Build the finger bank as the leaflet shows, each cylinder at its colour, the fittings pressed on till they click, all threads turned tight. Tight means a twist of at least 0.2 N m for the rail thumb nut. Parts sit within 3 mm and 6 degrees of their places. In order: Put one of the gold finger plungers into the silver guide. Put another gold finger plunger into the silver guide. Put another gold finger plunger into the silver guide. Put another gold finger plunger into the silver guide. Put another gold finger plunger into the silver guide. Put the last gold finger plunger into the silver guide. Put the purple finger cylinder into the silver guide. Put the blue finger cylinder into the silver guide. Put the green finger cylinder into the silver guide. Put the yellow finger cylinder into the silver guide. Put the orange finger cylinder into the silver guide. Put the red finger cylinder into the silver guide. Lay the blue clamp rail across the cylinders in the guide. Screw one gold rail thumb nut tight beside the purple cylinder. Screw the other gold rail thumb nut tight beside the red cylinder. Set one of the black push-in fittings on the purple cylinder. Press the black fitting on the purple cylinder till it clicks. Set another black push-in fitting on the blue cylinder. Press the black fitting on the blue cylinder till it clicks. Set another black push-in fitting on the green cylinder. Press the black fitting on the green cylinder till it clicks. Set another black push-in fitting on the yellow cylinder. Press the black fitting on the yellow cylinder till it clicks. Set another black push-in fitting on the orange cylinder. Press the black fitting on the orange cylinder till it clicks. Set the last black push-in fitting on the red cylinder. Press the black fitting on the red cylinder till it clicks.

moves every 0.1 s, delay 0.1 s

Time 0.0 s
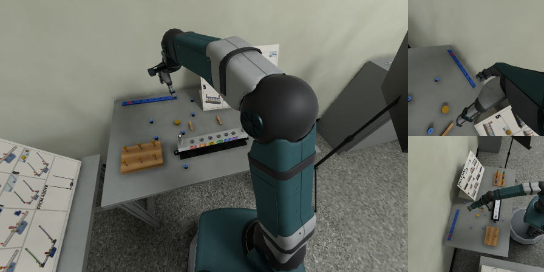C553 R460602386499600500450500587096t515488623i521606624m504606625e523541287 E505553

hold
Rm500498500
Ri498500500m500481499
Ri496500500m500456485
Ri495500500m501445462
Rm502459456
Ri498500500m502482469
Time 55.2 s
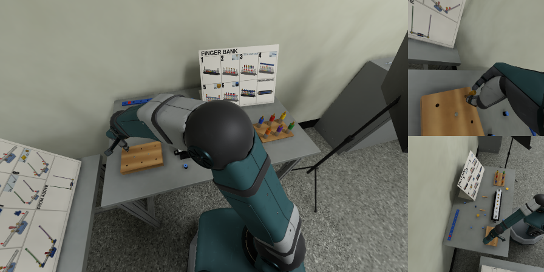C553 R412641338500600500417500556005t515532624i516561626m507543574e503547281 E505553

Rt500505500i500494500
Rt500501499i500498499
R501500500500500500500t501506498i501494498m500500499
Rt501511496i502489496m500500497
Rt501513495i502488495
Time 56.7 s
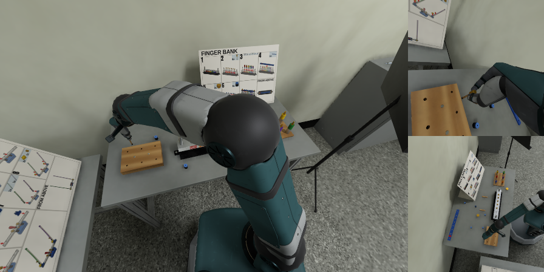C553 R423628346500600500423500563000t515536624i516557625m507544565e512542279 E505553

R550488524500510500500
R553490519500510500500
R554491514500509499500
R555492508500509499500
R556494503500509499500
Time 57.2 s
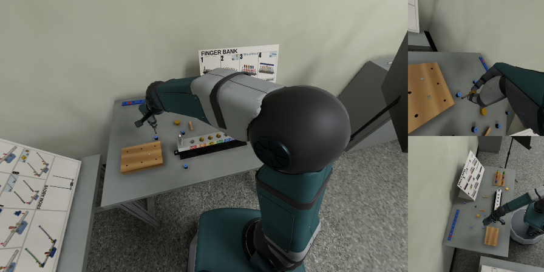C553 R450622354499600500435500576000t515536624i516557625m507545564e526536273 E505553

R557495496500509499500
R556495491500508499500
R554497486500508499500
R550500484500507499500
R537504487500505499500
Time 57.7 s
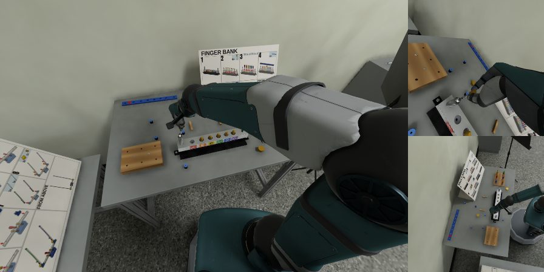C553 R478621348499600501447499585000t515536624i516557625m507545564e540532258 E505553

R523508491499503499500
R512510496
R505508500
R502505501
R500502501500500500500
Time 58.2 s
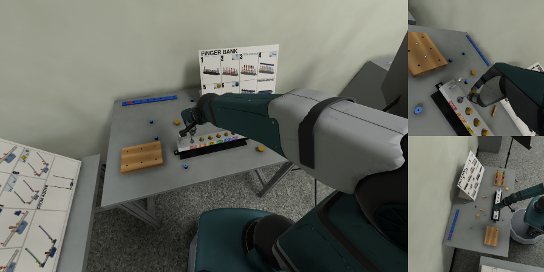C553 R484624346500600500449500586000t515536624i516557625m507545564e542532255 E505553

R500500500
hold
hold
R501502500
R501504499
R501505499
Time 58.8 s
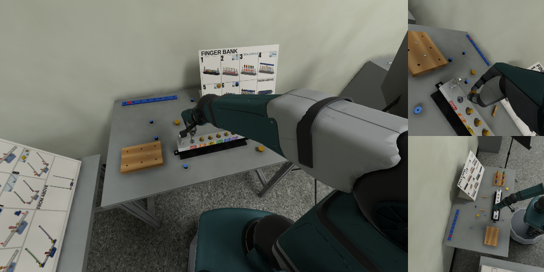C553 R484625346500600500449500586000t515536624i516557625m507545564e542532255 E505553

R500505500
R500506500
R500506500
R501505500
R501504500
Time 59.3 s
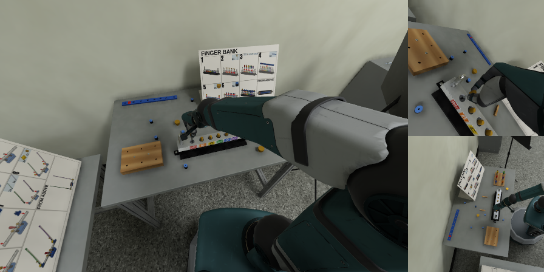C553 R484628346500600500449500586000t515536624i516557625m507545564e541532257 E505553

R500503500
R500502500
R500502500
R500502500
R500503500
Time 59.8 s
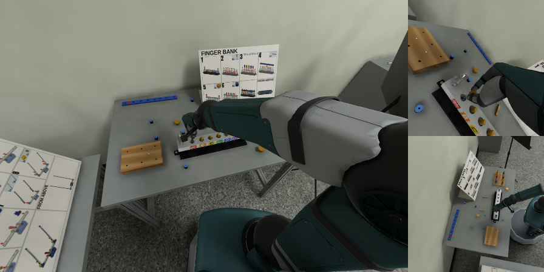C553 R484630346500600500449500586000t515536624i516557625m507545564e541532257 E505553

R500504500
R500505500
R500505500
R500505499
R501506499
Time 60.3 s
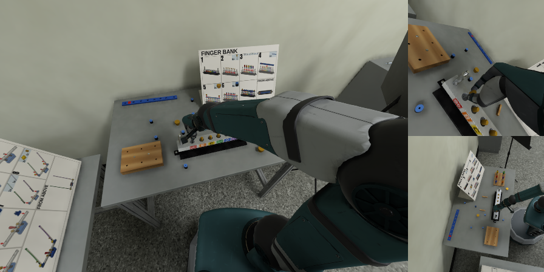C553 R484632346500600500449500586000t515536624i516557625m507545564e540532259 E505553

R501506500
R500505500
R500505500
R500505500
R500505500
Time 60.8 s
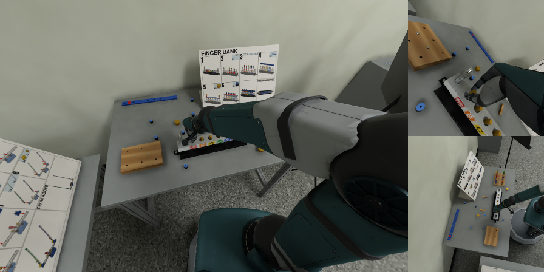C553 R484635346500600500449500586000t515536624i516557625m507545564e539532260 E505553

R500505500
R500506499
R500505499
R500503500
hold
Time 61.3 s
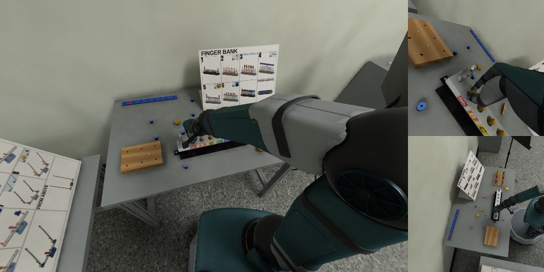C553 R484638345500600500449500586000t515536624i516557625m507545564e538532262 E505553

hold
hold
Rt501507498i501493498m500500499
Rt500501500i500499500m500500499
Rt500498500i500502500m500500501
Rt500496500i500504500m500500501
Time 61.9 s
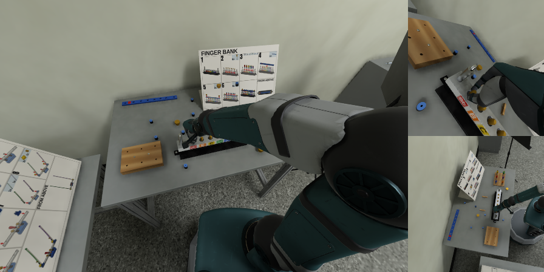C553 R484638345500600500449500586002t515535624i516559626m507545563e538532262 E505553

Rt500491500i499509500m500500502
Rt500491500i499509500m500498504
Rt500494500i499506500m500499504
Ri500502500m500498505
Rm500498504
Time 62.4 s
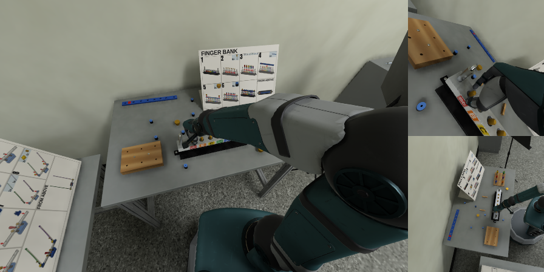C553 R484638345500600500449500586015t515526624i515568626m507543569e538532262 E505553

Rm499499503
R500497500m499500502
R500489500
R507481499500502500500m500501502
R521476499500505500500
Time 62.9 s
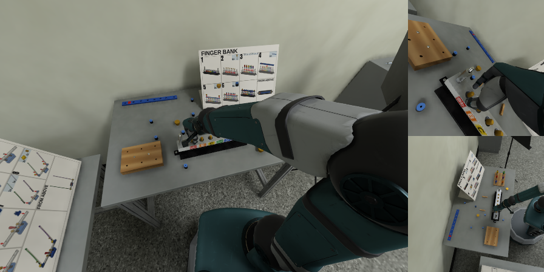C553 R485634345500600500450500587015t515525624i515568626m506542572e540532259 E505553

R536475500500508500500
R547480500500511500500m500501501
R554485502500514500500m500501501
R558488504500515499500m500501501
R559490505500516499500
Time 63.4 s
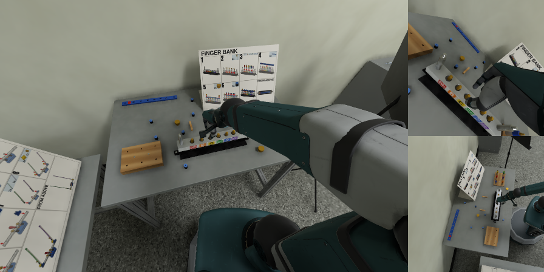C553 R508624346499600500469499595015t515525624i515568626m506543574e546532244 E505553

R559491507500517499500
R560492508500517499500
R561493510499517499500
R561494511500517499500
R561494513500517499500
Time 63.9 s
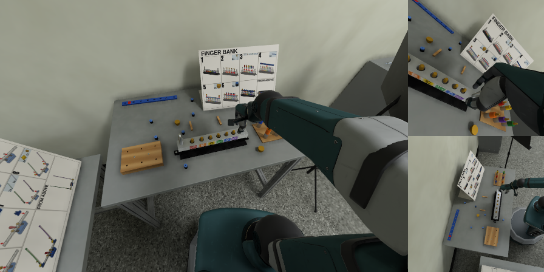C553 R537619350499600500500500600015t515525624i515568626m506543574e543533239 E505553

R561495514500516499500
R560497515500515499500
R560499516500514499500
R560500517500514499500
R559504518500513499500
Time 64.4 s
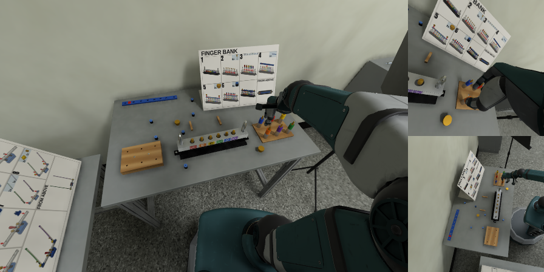C553 R566618358499600500527500596015t515525624i515568626m506543574e542532250 E505553

R556510519500511499500
R548517516500509499500
R533524511501506499500
R518522505
R508512501
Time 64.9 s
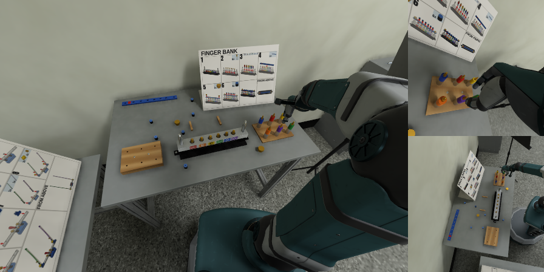C553 R585626365499600500539500592015t515525624i515568626m506543574e547533265 E505553

hold
R502501499
hold
R501505500
R501513501
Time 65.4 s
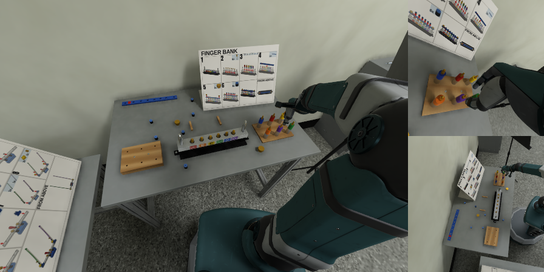C553 R586628365500600501539499592015t515525624i515568626m506543574e548533266 E505553

R501523501499500500500
R500529501
R500528500
R500522500
R500514500
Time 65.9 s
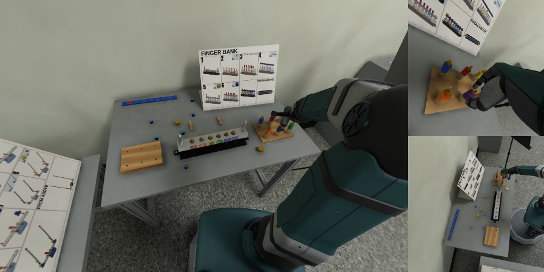C553 R587641366500600500539500592015t515525624i515568626m506543574e551534273 E505553

R500506500
hold
hold
Rt500504500i500494500
hold
Rt500504500i500494500
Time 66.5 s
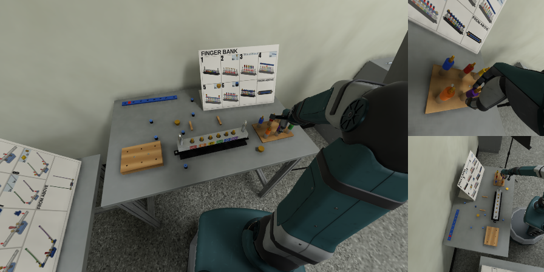C553 R587642366500600500539500592012t515527624i515566626m506543574e552535274 E505553

Rt500504500i500494500
Ri500494500
Rt500501500i500496499
Rt501506498i502492497m500500498
Rt501512496i502488495m500500497
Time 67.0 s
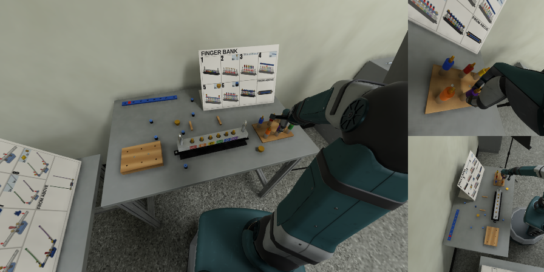C553 R587642366500600500539500592008t515529625i515560626m506544574e551535274 E505553

Rt502514496i502488496m500500497
Rt502514496i502488496m500500497
R499496500m500500497
R499488500m500500497
R499479499m500500497
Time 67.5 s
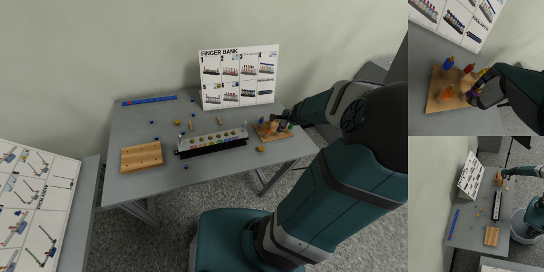C553 R586641365500600500539500592006t515530624i516559625m506544569e551534273 E505553

R499470499
R493463496500499500500m500500497
R483458491500497500500
R473459486501495500500m500500497
R465465484501493500500
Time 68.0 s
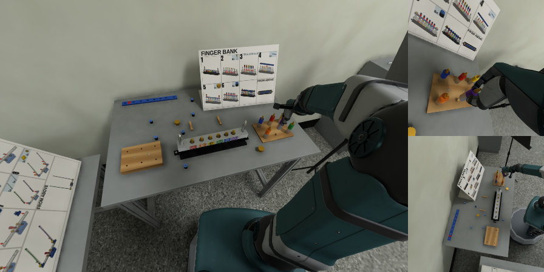C553 R582623363500600500537500593006t515530624i516559625m506544565e544532258 E505553

R458473484500491500500
R452479485500489500500m500501498
R448484488500488500500
R445487493500486501500
R444492498500486501500
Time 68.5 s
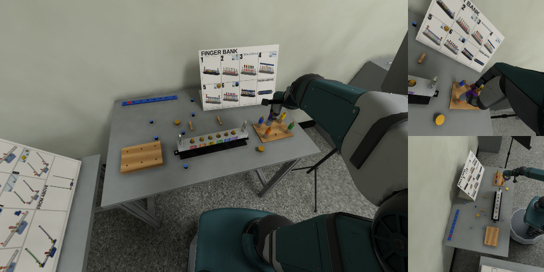C553 R559611355501600502519498598007t515530624i516559625m507545562e541533241 E505553

R443499502500485501500
R446509505501486501500
R453522507501488501500
R465528506500491501500
R479525503500495501500
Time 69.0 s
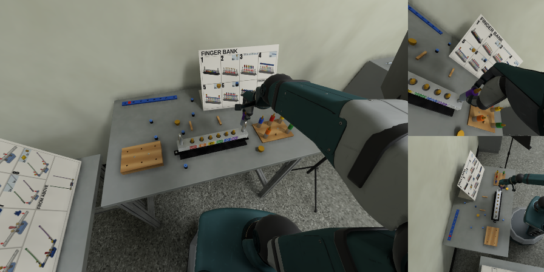C553 R534615357500600503495497600007t515530624i516559625m507545562e543532245 E505553

R490519501
R495513500
R497509500
hold
hold
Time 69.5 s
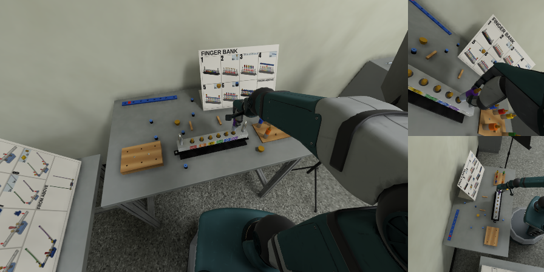C553 R530623357500600503492497600007t515530624i516559625m507545562e543532248 E505553

hold
R501500500
R502502501
R503504502
R502505501500500500500
R501505500
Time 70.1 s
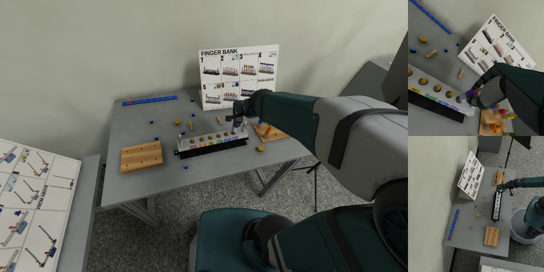C553 R531624358500600503492497600007t515530624i516559625m507545562e543532250 E505553

R500505499t503513497
R500505500
R499505500
R499505499
R500505499
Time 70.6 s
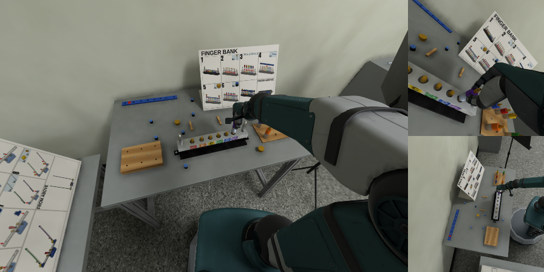C553 R531627358500600503492497600007t516530624i516560625m507545562e543532251 E505553

R500505500
R500505501
R500505500
R500506500
R500500500
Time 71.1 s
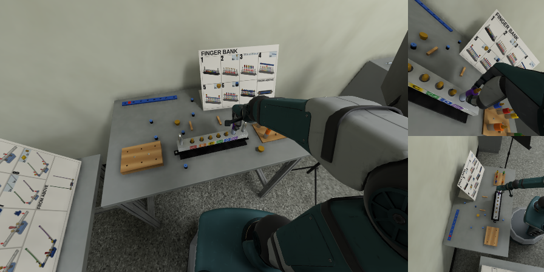C553 R531629358500600503492497600007t516530624i516559625m507545562e543532253 E505553

hold
hold
hold
hold
hold
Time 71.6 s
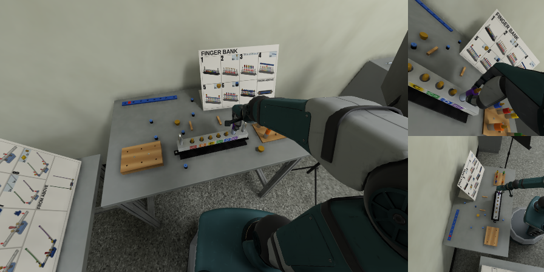C553 R531629358500600503492497600007t517530624i516559625m507545562e543532252 E505553

R500499500
R500496500
R500493500
R501494500
hold
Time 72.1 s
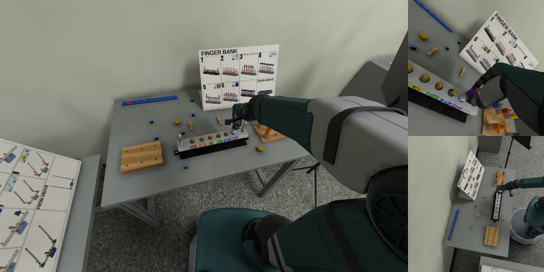C553 R531627358500600503492497600007t517530624i516559625m507545562e543532251 E505553

R500500500
hold
hold
R500501499
R501503499
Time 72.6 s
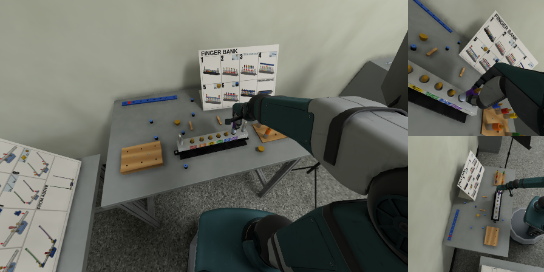C553 R531627357500600503492497600007t517530624i516559625m507545562e543532251 E505553

R501504499
R500505500
R500505500
R500505500t500514496
R500505500
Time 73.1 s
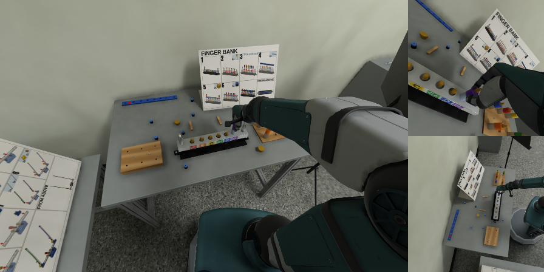C553 R531630357500600503492497600007t516530624i516559625m507545562e543532252 E505553

R500505500
hold
hold
R500500500
hold
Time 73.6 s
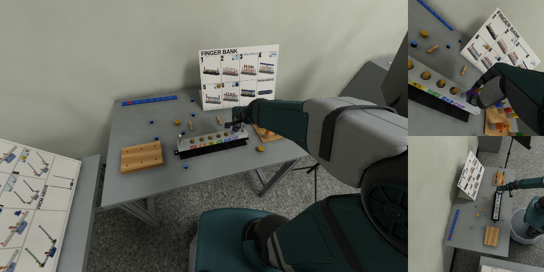C553 R531631357500600503492497600007t515531624i516560625m507545562e543532253 E505553

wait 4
Rt501508498i501493498
Rt500501500i500499500
Rt500498500i500502500
Rt500496500i500503500
Rt500494500i500507500m500500502
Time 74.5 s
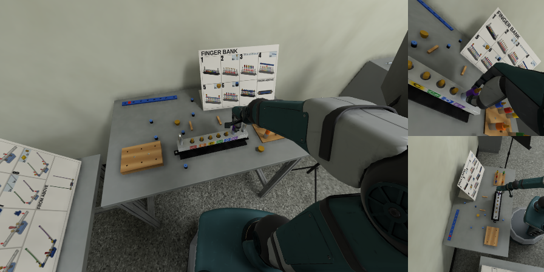C553 R531631357500600503492497600009t515529624i516562626m507545562e543532253 E505553

Ri499507500m500497504
Rt500499500i499504500m500500507
Rm500500506
R500497500m500500506
R500491500m500500505
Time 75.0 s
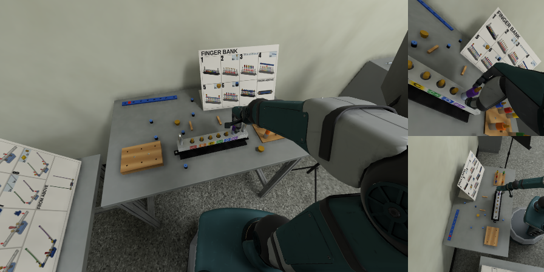C553 R531631357500600503492497600016t515525624i515568626m507544569e543532253 E505553

R500481500m500499503
R501469501m500500502
R508465505500502500500
R524474514499507500500
R537489522499510500500
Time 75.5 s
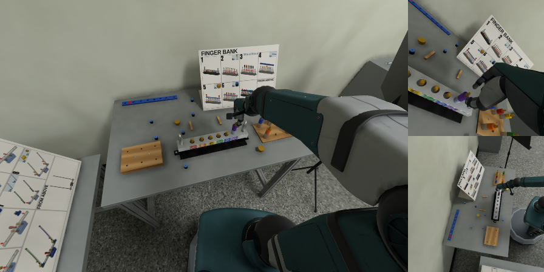C553 R533618359500600503495497600015t515525624i515568626m507543574e543532248 E505553

R544502526499511500500
R546509526499511500500
R547514526499511500500
R547519525499510499500
R544525523500508499500
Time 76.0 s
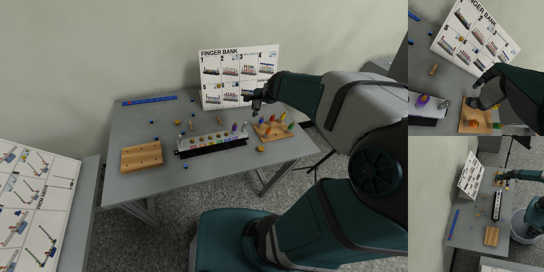C553 R555620372499600500515500599015t515525624i515568626m507543574e544533265 E505553

R536532519500506499500
R522540511500504500500
R511541504
R504533500
R502521499
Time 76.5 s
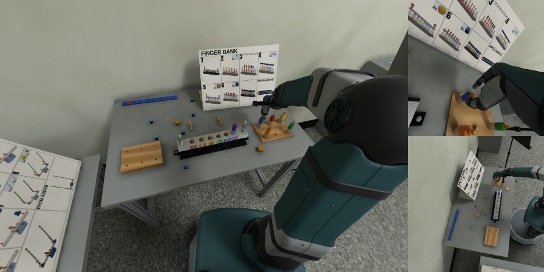C553 R567638379500600499522501597015t515525624i515568626m507543574e549536280 E505553

R501510499
hold
hold
Rt500504500i500495500
R500500500500500500500t500505500i500493500
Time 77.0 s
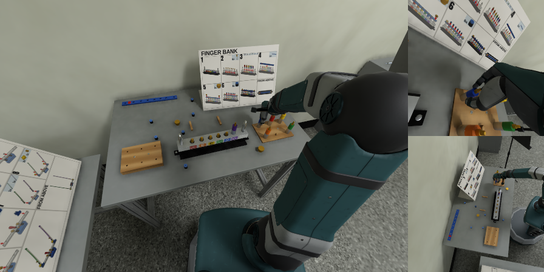C553 R567642379500600500522500597014t515526624i515567626m507543574e549537281 E505553

Rt500505500i500493500
Rt500504500i501493500
Rt500501500i501497499
Rt500505498i501492497m500500499
Rt500511497i501489496m500500497
